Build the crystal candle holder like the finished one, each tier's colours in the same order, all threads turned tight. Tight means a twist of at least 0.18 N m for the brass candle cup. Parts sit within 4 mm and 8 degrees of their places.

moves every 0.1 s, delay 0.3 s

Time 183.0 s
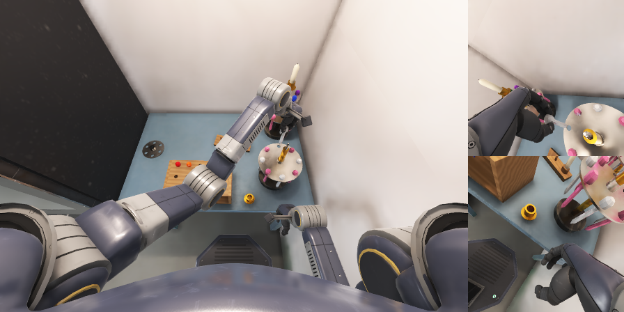C559 R548684279500591458500542591041t515519624i524575626m507574625r490540566l478539560e556619200 L550629358500600500424500435014t515468625i523440626m507438625r490457556l478458550e481610291 E500559

hold
hold
hold
hold
L498499499
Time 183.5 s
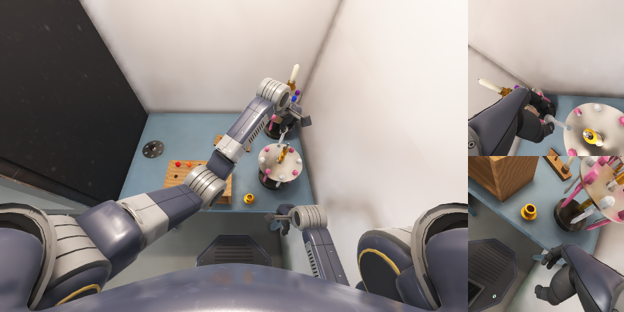C559 R548684279500591458500542591041t515519624i524575626m507574625r490540566l478539560e556619200 L550630359500600500424500435014t515468624i523440626m507438625r490457556l478458550e481610291 E500559

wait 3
L498504497
L498509497499500499500
L499514497
L499518499
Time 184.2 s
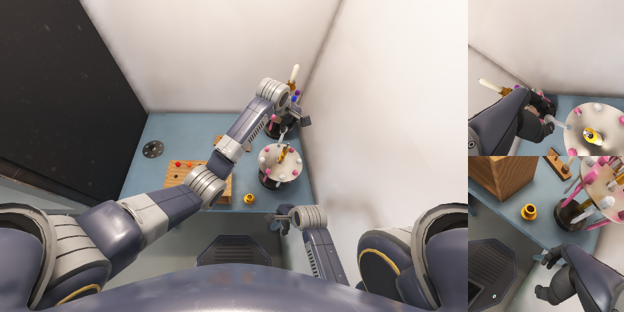C559 R548684279500591458500542591041t515519624i524575626m507574625r490540566l478539560e556619200 L550630359500600500424500435014t515468624i523440626m507438625r490457556l478458550e480610291 E500559

L499528499
L499536499
L499540498
L499536499
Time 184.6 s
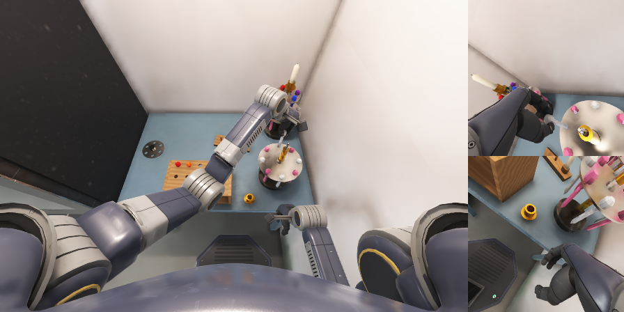C559 R548684279500591458500542591041t515519624i524575626m507574625r490540566l478539560e556619200 L549636358501600499424500435014t515468624i523440626m507438625r490457556l478458550e479612290 E500559

L499526499
L499515499
L499506499
L499501499
